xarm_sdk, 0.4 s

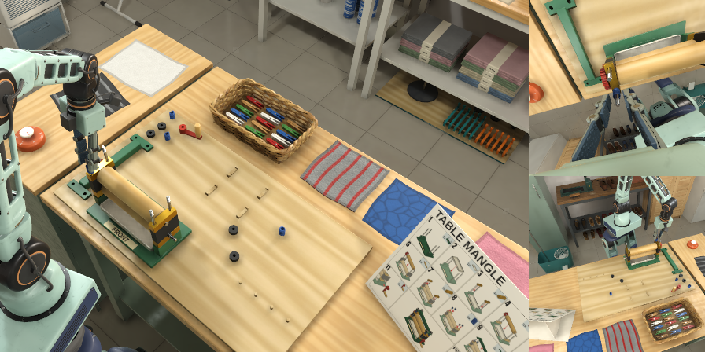R 370 81 210, -17 6 -98, -32 -95 0, 29. Base. Camera -270 -619 1253, 58 20 -79, 37 -93 3
arm.set_servo_cartesian([369.8, 81.4, 210.4, -179.9, 10.5, -18.7])
arm.set_gripper_position(176)
base.move(0.0, 0.0, 0.0)

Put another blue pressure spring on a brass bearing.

arm.set_servo_cartesian([383.4, 78.5, 264.3, -180.3, 10.5, -19.3])
arm.set_gripper_position(219)
